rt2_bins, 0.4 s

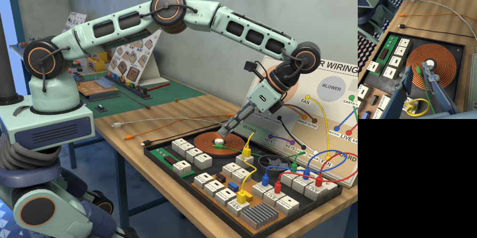R 399 -339 889, -32 55 -77, 87 50 0, 25. Base. Camera -195 -942 1257, 53 76 -38, 82 -58 0

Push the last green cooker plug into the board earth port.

0 125 131 104 128 128 156 209 128 128 128
